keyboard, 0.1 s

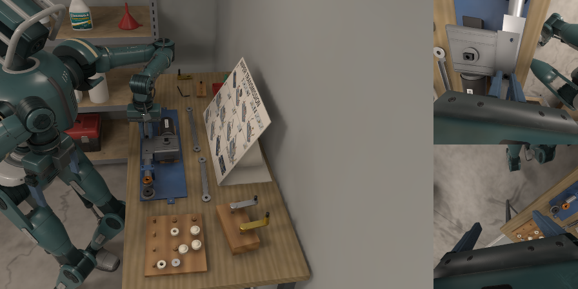R -357 671 623, -1 100 0, 36 0 93, 110. L -219 846 1041, 0 100 0, -100 0 -6, 17. Base. Camera 928, 3 65 76, 100 -4 0

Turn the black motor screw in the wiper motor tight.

L> d1 s1 q6 z7
